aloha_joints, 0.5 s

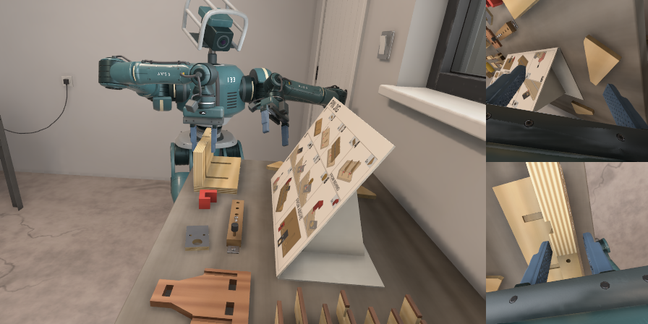R joints 108 27 -96 88 102 -92 -103, 503 -108 936, 7 -1 -100, -30 -95 -1, 45. L joints 86 52 -72 135 57 -86 -63, 452 139 948, 68 -16 -71, -38 76 -53, 110. Torso joints 263. Base. Camera 1361 -238 1240, -89 26 -37, 27 96 5
[1.498, 0.902, -1.251, 2.349, 1.002, -1.496, -1.106, 1.00, 1.881, 0.477, -1.673, 1.529, 1.775, -1.601, -1.791, 0.41, 0.263, 0.000, 0.000, 0.000]

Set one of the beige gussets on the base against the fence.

[1.787, 0.640, -1.438, 2.332, 1.133, -1.915, -0.867, 0.81, 1.984, 0.541, -1.624, 1.575, 1.793, -1.664, -1.728, 0.41, 0.263, 0.000, 0.000, 0.000]
